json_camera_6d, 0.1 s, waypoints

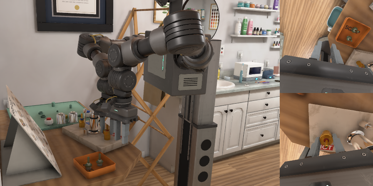R -147 170 1259, -4 97 25, -91 -13 39, 36. L -65 157 964, -3 97 24, -71 -19 68, 28. Base. Camera 550, 3 -97 -24
{"right": {"position": [-0.147, 0.170, 1.259], "rotation": [-0.411, 0.210, -0.887, -0.911, -0.132, 0.391], "gripper": 0.036}, "left": {"position": [-0.065, 0.157, 0.964], "rotation": [-0.706, 0.151, -0.692, -0.708, -0.195, 0.679], "gripper": 0.028}, "base": [0.000, 0.000, 0.000]}

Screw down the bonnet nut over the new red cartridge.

{"right": {"position": [-0.147, 0.170, 1.259], "rotation": [-0.882, 0.088, -0.464, -0.471, -0.233, 0.851], "gripper": 0.026}, "left": {"position": [-0.065, 0.157, 0.965], "rotation": [-0.710, 0.149, -0.688, -0.703, -0.193, 0.684], "gripper": 0.028}, "base": [0.000, 0.000, 0.001]}
